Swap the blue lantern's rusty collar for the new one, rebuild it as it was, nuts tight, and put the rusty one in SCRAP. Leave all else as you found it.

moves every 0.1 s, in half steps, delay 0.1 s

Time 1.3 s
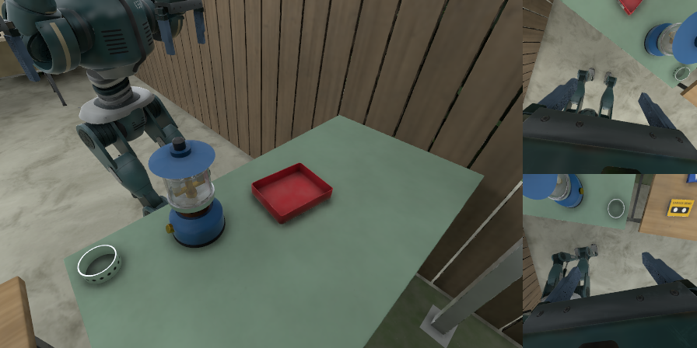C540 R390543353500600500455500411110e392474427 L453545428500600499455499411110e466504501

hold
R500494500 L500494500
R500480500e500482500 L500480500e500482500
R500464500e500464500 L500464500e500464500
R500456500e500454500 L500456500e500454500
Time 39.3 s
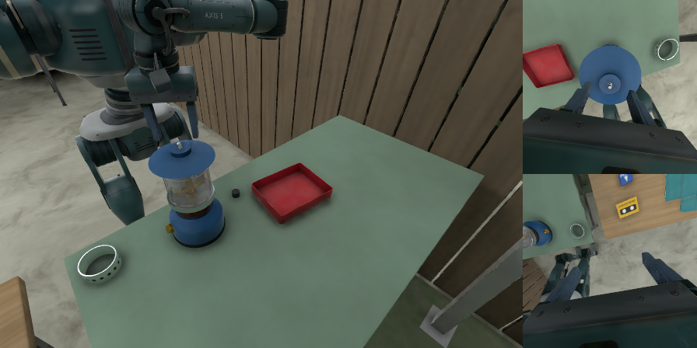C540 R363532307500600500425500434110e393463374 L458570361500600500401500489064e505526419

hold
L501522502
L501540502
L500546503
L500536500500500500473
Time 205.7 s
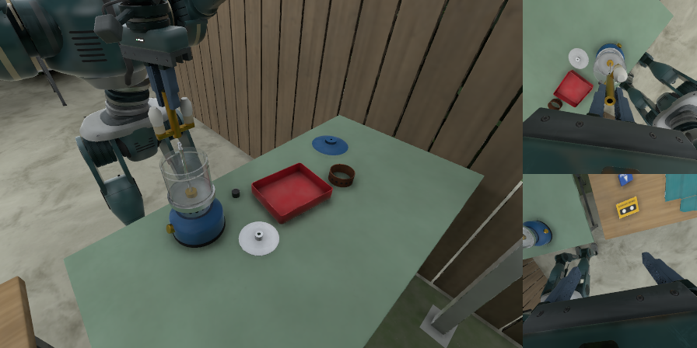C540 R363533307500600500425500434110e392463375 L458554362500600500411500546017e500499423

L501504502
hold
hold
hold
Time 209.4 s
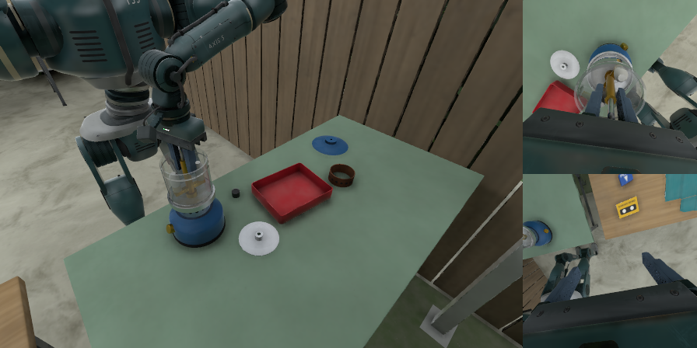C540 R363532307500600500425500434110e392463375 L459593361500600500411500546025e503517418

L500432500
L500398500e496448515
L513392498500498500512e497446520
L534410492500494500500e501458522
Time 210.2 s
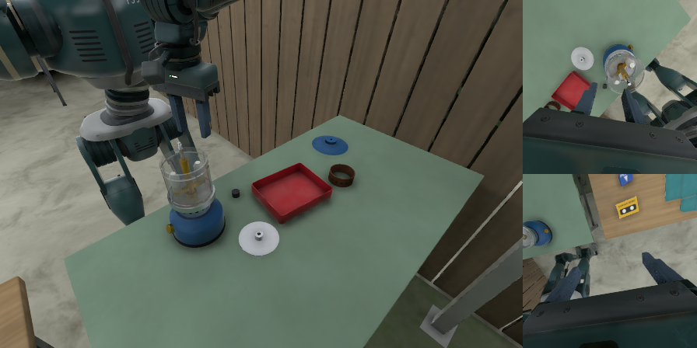C540 R363533307500600500425500434110e392463375 L471567358499600500408499539045e505506425

L589588478502474499500e513548498
L572606483499472498500e510552493
L556616488499470498500e507556492
L544622489500470500500e502564489
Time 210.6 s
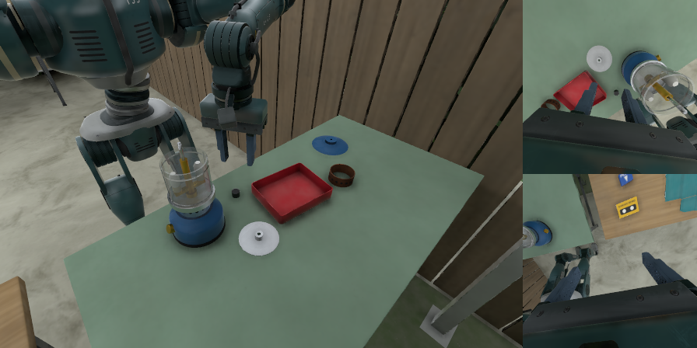C540 R363533307500600500425500434110e392463375 L491583353499600500402499521045e508516425

L533628490500472500500e495568484
Re500500500 L522630493499474498500e491572482
L515626496499476498500e486572481
L510622497499480498500e480572480
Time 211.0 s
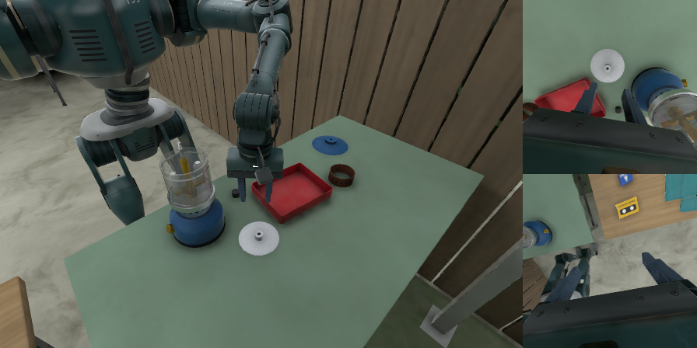C540 R363532307500600500425500434110e392463375 L498606352499600501400499502045e508531422

L506602498499486498500e478562481
L502572499498490501500
L500540500
L500516500
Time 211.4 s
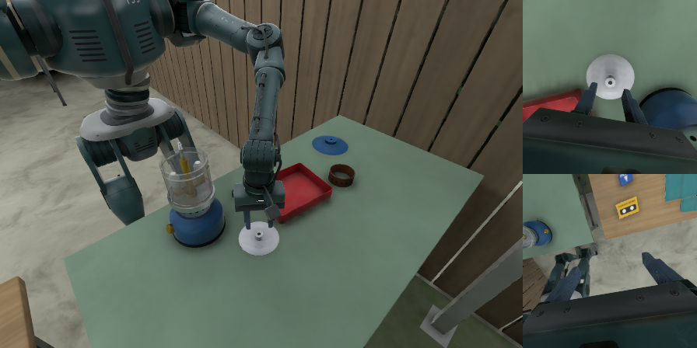C540 R363532307500600500425500434110e392463375 L500631351499600500401499488045e504544418

hold
hold
hold
L499518498500500497500
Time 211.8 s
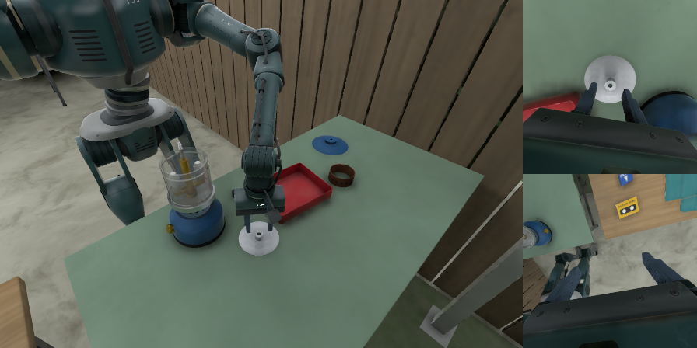C540 R363533307500600500425500434110e392463375 L500633351499600500401499488045e503545418

L497536500
L497542500
L500534500500500500471
L499518498
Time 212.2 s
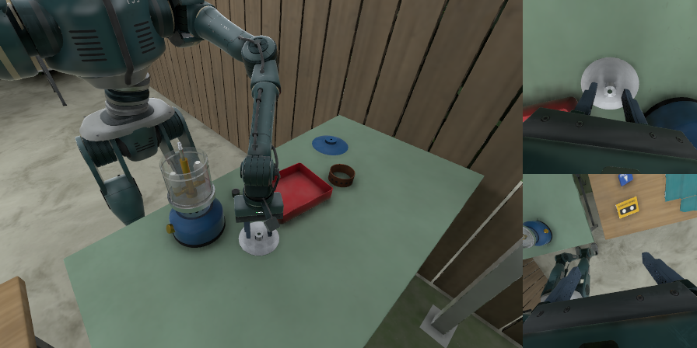C540 R363533307500600500425500434110e392463375 L500640351500600500401500488045e501549417

L500506500
hold
hold
hold
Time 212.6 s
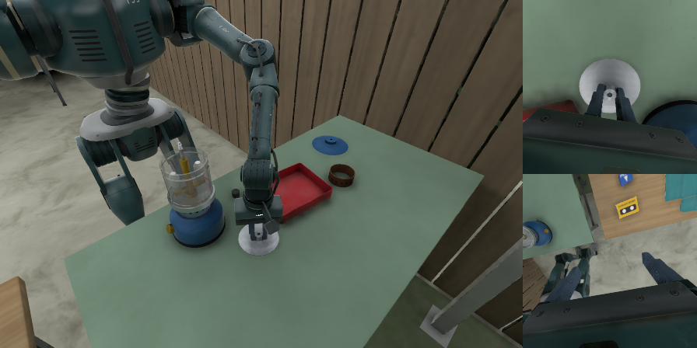C540 R363533307500600500425500434110e392463375 L500642351500600500401500488021e500551417

L500498500
L500486500500500500494
L500466500
L500432500e524450512
L497404500e527430512
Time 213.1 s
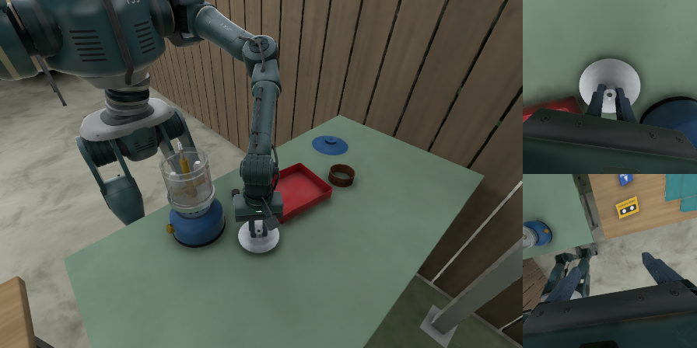C540 R363533307500600500425500434110e392463375 L500639351500600500401500488021e501549417

L496384501
L490376503
L485374504
L481376504e510426517
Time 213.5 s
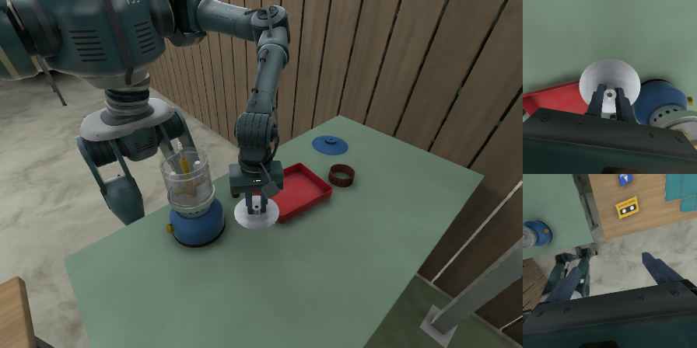C540 R363532307500600500425500434110e392463375 L498612351500600500401500488021e507534421

L472378506500500500500e505424516
L464380509e501430514
L453384511e496438511
L444390512e489436508
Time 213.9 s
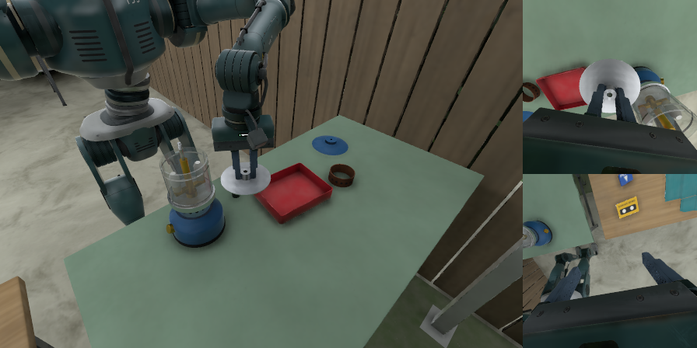C540 R363532307500600500425500434110e392463375 L492586353500600499401500488021e508519425

L429402516
L414416519
L398444524
L392470526
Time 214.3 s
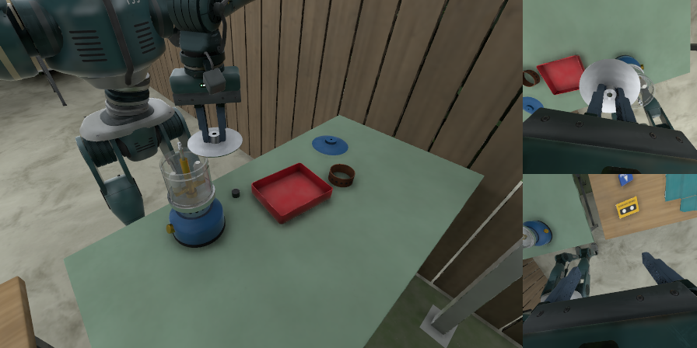C540 R363533307500600500425500434110e392463375 L478569356500600499401500488021e506506426

L408504521e477484480
L436528515
L468532507
L490524503
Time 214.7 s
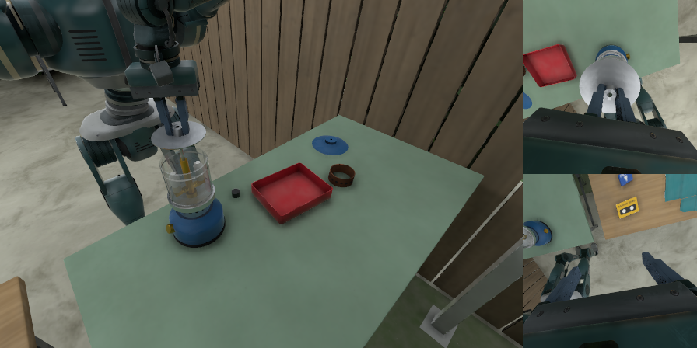C540 R363532307500600500425500434110e392463375 L459569361500600500401500488021e501503422

L500512500
hold
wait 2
L500500500
L500504500
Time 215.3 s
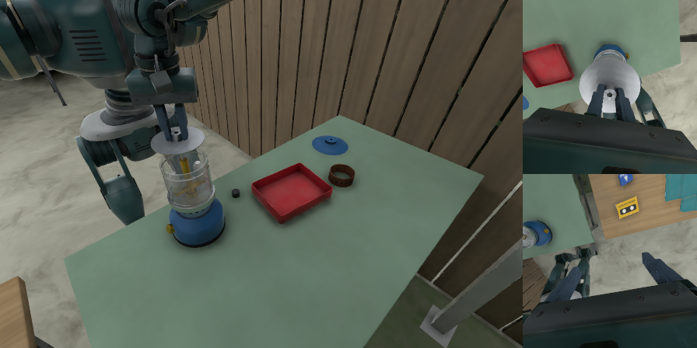C540 R363533307500600500425500434110e392463375 L458571361500600500401500488021e501504421

L500506500
L500508500
L500510500
L500512500
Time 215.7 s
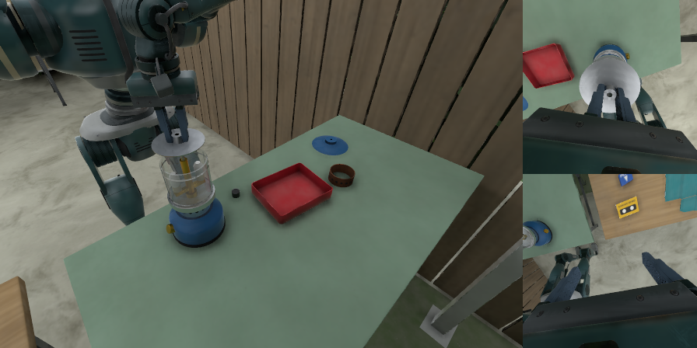C540 R363533307500600500425500434110e392463375 L458572361500600500401500488021e501505421

L500512500
L500510500
L500508500
hold
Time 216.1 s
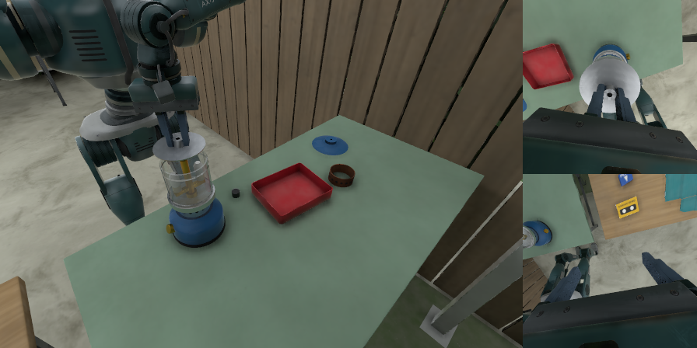C540 R363533307500600500425500434110e392463375 L458575361500600500401500488021e502506421

hold
hold
L500518500
L500538500
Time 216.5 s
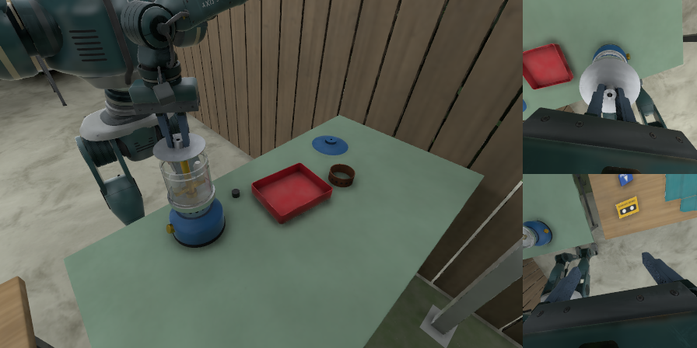C540 R363533307500600500425500434110e392463375 L458575361500600500401500488021e502506421

L500544500
L500534500e498510494
L500518500
hold
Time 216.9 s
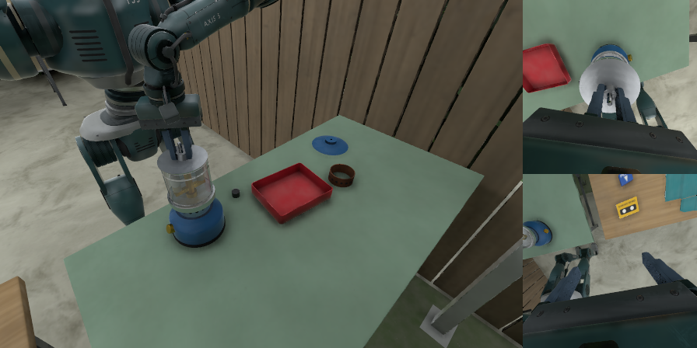C540 R363533307500600500425500434110e392463375 L458584361500600500401500488021e502510419

hold
hold
L500500500500500500510
hold
hold
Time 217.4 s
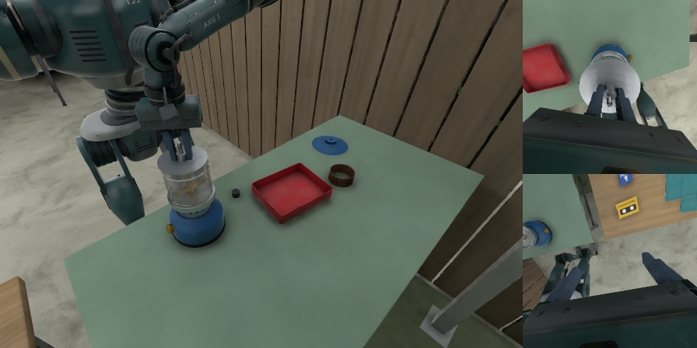C540 R363532307500600500425500434110e392463375 L458584361500600500401500488026e502510419

hold
L500494500500500500508
L500484500
L500464500
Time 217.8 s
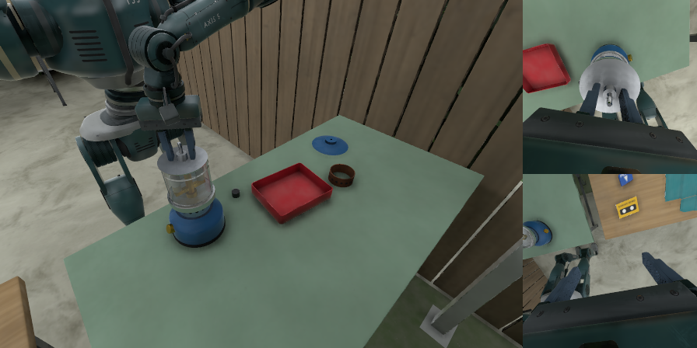C540 R363533307500600500425500434110e392463375 L458583361500600500401500488039e502510419

L500442500
L509430508501500502525
L524430522
L550448543500500500500e533472560
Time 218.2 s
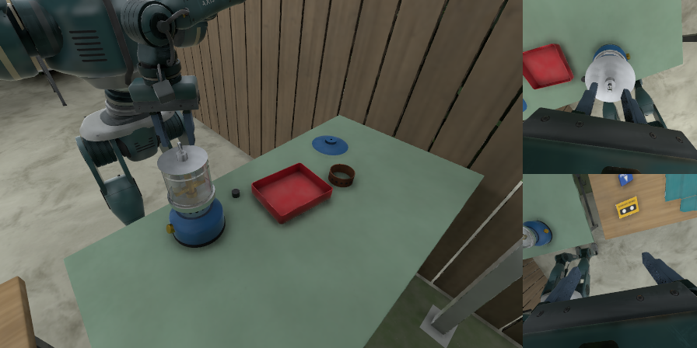C540 R363533307500600500425500434110e392463375 L459572362500600500401500488048e502505422

L576476568e549486585
L593506583e560506603
L596528588e558520609
L593538587
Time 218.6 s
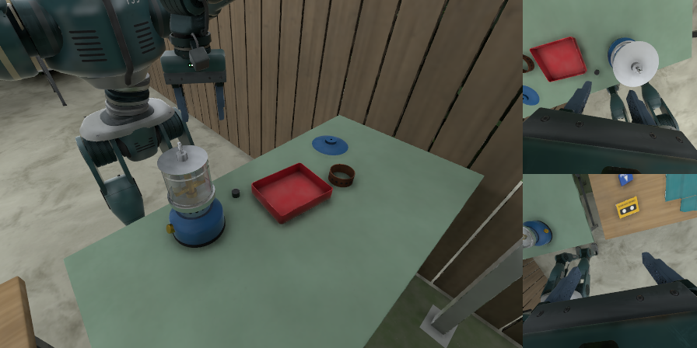C540 R363533307500600500425500434110e392463374 L473566374500600499401500488064e512503438

L592546586
L591550584
L593552583e520538606
L591554581e510536603
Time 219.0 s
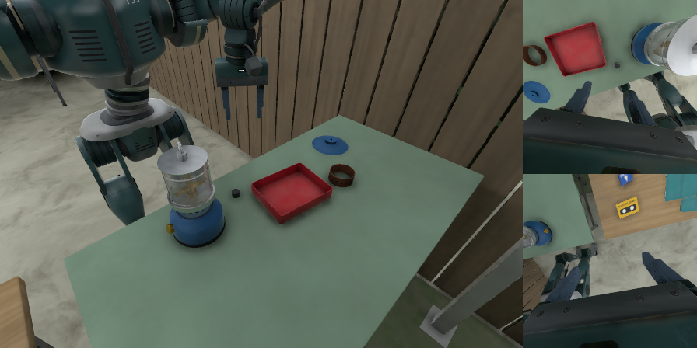C540 R363533307500600500425500434110e392463374 L493576393500600499401500488064e521510462

L590556583e502540599
L589558581e495542594
L589560581e489540588
L587560579e485536576
